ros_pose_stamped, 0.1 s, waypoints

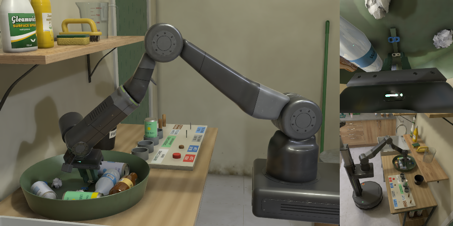R 690 29 23, -1 -43 -90, 100 -1 0, 23. Base. Camera 189 1131 538, 20 -95 -24, -98 -21 -1
pose: {position: {x: 0.6897, y: 0.0286, z: 0.0228}, orientation: {x: 0.691, y: 0.688, z: -0.158, w: 0.154}}
gripper: {position: 0.0234}
base: {forward: 0.0000, left: 0.0000, turn_left: 0.000}

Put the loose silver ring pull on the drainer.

pose: {position: {x: 0.6894, y: 0.0310, z: 0.0419}, orientation: {x: 0.691, y: 0.688, z: -0.154, w: 0.160}}
gripper: {position: 0.0204}
base: {forward: 0.0006, left: -0.0001, turn_left: 0.000}
